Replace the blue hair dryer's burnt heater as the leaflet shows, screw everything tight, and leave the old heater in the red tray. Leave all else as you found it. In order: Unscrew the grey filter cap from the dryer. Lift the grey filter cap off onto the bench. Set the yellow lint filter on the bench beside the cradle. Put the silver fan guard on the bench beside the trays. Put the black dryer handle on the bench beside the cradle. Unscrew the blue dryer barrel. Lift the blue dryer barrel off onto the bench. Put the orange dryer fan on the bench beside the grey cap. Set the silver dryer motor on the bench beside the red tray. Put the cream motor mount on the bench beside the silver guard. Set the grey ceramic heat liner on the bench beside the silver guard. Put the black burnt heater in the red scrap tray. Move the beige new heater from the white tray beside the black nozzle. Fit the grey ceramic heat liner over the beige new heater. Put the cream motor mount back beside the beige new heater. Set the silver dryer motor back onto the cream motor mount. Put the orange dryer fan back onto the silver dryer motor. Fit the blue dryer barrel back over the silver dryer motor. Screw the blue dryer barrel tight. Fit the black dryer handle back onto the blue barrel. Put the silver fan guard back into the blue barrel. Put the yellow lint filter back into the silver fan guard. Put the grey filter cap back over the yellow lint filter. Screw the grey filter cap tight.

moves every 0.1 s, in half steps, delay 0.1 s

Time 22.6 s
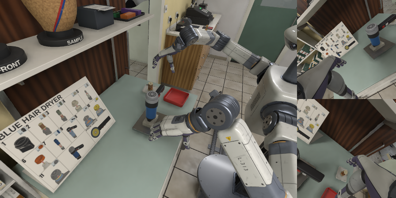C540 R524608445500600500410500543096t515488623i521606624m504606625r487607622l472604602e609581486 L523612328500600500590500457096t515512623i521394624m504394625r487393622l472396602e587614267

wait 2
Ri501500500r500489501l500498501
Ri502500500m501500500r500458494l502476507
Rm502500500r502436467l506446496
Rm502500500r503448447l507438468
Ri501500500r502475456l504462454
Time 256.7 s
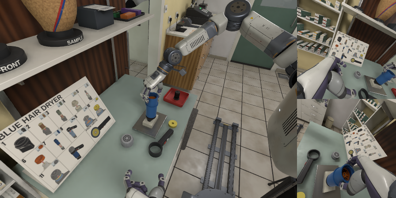C540 R509624398499600501413500451049t516517624i525582625m506582625r490543556l478542551e595535435 L501614298509550586599500490052t515499624i515408625m506457575r490460566l478461559e571585189

R501502502500532500500e481452459
R503502500502532499500e489472474
R502502499502532499500e492486486
R502504499499534498500e494494492
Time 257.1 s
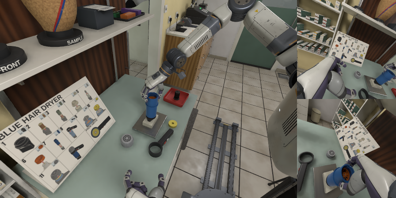C540 R509624398499600502405500470049t516517624i525582625m506582625r490543556l478542551e592525428 L501614298509550586599500490052t515499624i515408625m506457575r490460566l478461559e571585189

R502504499499546498500e501518512
R499504498499562498500e506548533
R497502500500574500500e502568538
R498502501500588500500e485574523
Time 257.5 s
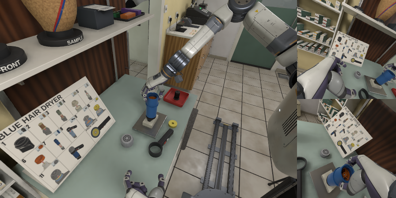C540 R509625398500600501400500499049t516517624i525582625m506581625r490543556l478542551e593528430 L501614298509550586599500490052t515499624i515408625m506457575r490460566l478461559e571585189

R499502498500604500500
R499502496500616500500
R499502496500622497500e425514435
R498502497500622497500
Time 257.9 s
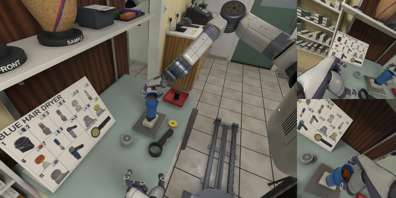C540 R509625398500600501419500559049t517517624i525582625m506581625r490543556l478542551e587538430 L501614298509550586599500490052t515499624i515408625m506457575r490460566l478461559e571585189

R498502497499620498500e428540433
R498502497499620498500
R499502498499622498500
R499502498499622498500e448550436
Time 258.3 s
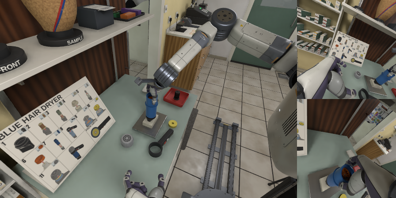C540 R508625397500600500485500599049t517517624i525582625m506581625r490543556l478542551e574544418 L501614298509550586599500490052t515499624i515408625m506457575r490460566l478461559e571585189

R499502498499620498500
R497502500499618498500e462550443
R497502500499612498500
R498502501499596498500
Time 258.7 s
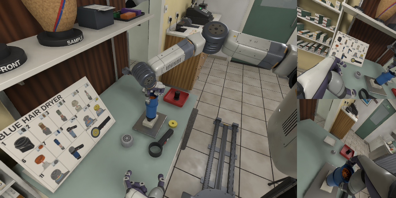C540 R508625397500600499560501580049t517517624i525582625m506581625r490543556l478542551e565553407 L501614298509550586599500490052t515499624i515408625m506457575r490460566l478461559e571585189

R500502500499576498500t504546482i497475495m499476492
R500502500500548500500t502522495i498489499m500489498
R500502500500522500500t500499500i500501500m500501500
Rt500498500i500503500m501502500
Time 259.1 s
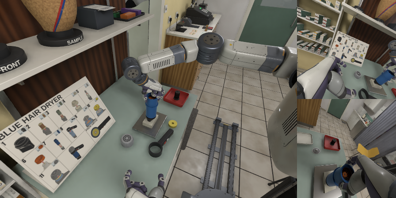C540 R508625397500600499592500538050t517517624i524582625m506581625r490543556l478542551e562561400 L501614298509550586599500490052t515499624i515408625m506457575r490460566l478461559e571585189

Rt500496500i500504500m500504500
Rt500487499i500510500m500510500r500498502l500499501
Rt499488499m500510500r500498506l501498505
Rt499494500i499502500m500504500r500500505l500499504
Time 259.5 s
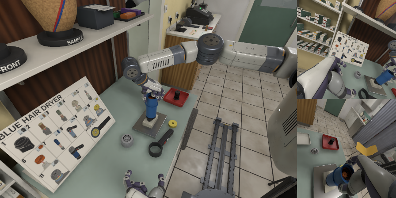C540 R508625397500600498593500536061t516511624i524587625m506587625r490542556l478542551e562561400 L501614298509550586599500490052t515499624i515408625m506457575r490460566l478461559e571585189

Rt499501500i499495500m500496500r500499503l501498504
Rm500494500r500500502l501498503
Rt500503500r500500502l501499503
Rr500500502
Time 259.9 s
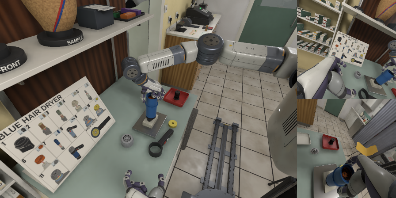C540 R508625397500600498593500536068t515505624i524588625m506588625r490540562l479539556e562561400 L501614298509550586599500490052t515499624i515408625m506457575r490460566l478461559e571585189

Rr500500502
Rr500500502l500500502
Rr500500502
Rl500500501
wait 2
R500500500501476502500
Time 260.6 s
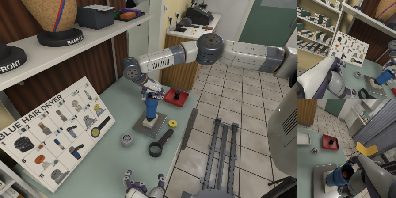C540 R508625397500600498593500536065t515507624i524587625m506587625r490541565l479539560e562561400 L501614298509550586599500490052t515499624i515408625m506457575r490460566l478461559e571585189

R501500502504450502500
R501500502504420502500
R501498502503400500500e519454538
R501498502500388500500
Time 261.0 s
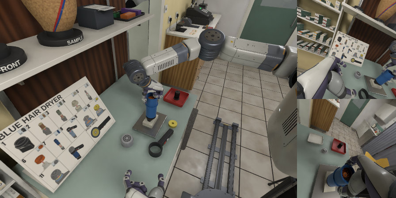C540 R508625398499600500574500568065t515507624i524587625m506587625r490541565l479539560e563558403 L501614298509550586599500490052t515499624i515408625m506457575r490460566l478461559e571585189

R501498502500384500500
R501500502500382500500e542454559
R501500502502380499500
R502498499500382500500e558456564
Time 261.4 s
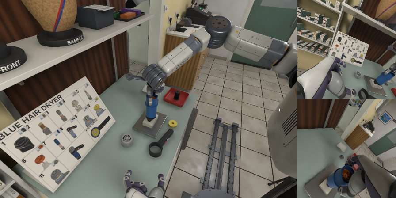C540 R507625398499600500505500600065t515507624i524587625m506587625r490541565l479539560e570548414 L501614298509550586599500490052t515499624i515408625m506457575r490460566l478461559e571585189

R502500499500382500500
R502500499500382500500
R501500502500382500500e574488570
R502498503500382500500
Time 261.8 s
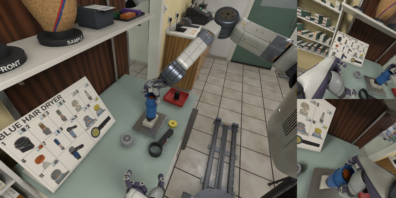C540 R508625398500600500433500574065t515507624i524587625m506587625r490541565l479539560e581542426 L501614298509550586599500490052t515499624i515408625m506457575r490460566l478461559e571585189

R502498503500384500500e571496555
R501500502500400500500
R498500501498418501500e532484517
R498500501497428500500
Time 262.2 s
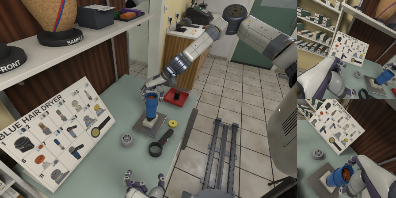C540 R508625398500600501401500511065t515507624i524587625m506587625r490541565l479539560e594541437 L501614298509550586599500490052t515499624i515408625m506457575r490460566l478461559e571585189

R497498502500434500500
R498500501500438500500e517534520
R498500501500440500500e519572531
R500502503500440500500e519588531
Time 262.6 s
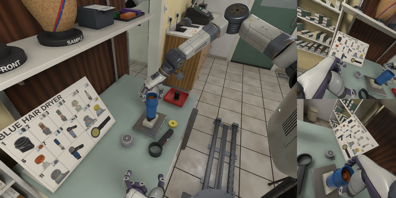C540 R508625398500600500405500468065t515507624i524587625m506587625r490541565l479539560e597541439 L501614298509550586599500490052t515499624i515408625m506457575r490460566l478461559e571585189

R500500503500434500500
R500500500500426500500
R500500500500418500500
R499502498500408500500
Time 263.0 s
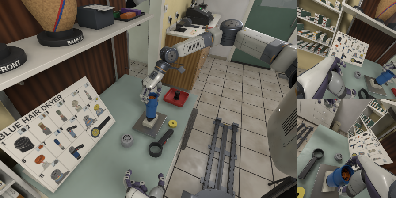C540 R508625398500600500428501430065t515507624i524587625m506587625r490541565l479539560e599556443 L501614298509550586599500490052t515499624i515408625m506457575r490460566l478461559e571585189

R500502500500394500500e438544458
R499500498500384500500
R499500498500380500500e409516420
R499500498500384500500
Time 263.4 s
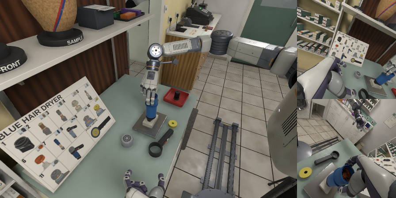C540 R508625398500600500489500401065t515507624i524587625m506587625r490541565l479539560e588566436 L501614298509550586599500490052t515499624i515408625m506457575r490460566l478461559e571585189

R500500500500386500500
R500498500502404499500
R500498500503422500500t500503500i500498500m500498500e445492419
R501500502504450499500t500506500i500489500m500489500
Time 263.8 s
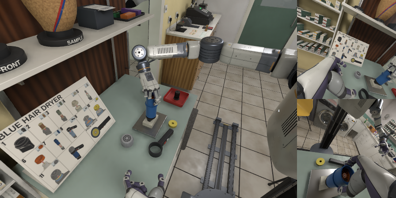C540 R508625398500600498555499417065t515507624i524587625m506587625r490541565l479539560e572568418 L501614298509550586599500490052t515499624i515408625m506457575r490460566l478461559e571586189

hold
Rt499505500i500495500m500495500
R500500503t500504500
Rt501525497i499490499m500491498r500500499l500500498
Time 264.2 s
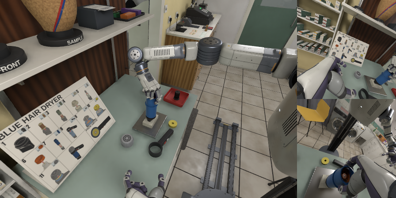C540 R508625398500600500568500427054t515510624i524579626m506579625r490541565l479539560e567567411 L501614298509550586599500490052t515499624i515408625m506457575r490460566l478461559e571585189

Rt504543488i498480496m499480494r500500497l501500497
R500500500t505551481i498473493m499474491
Rt505548482r500500497l501501497
R500500500500516500500t505547483i497472493m500473491r500500497
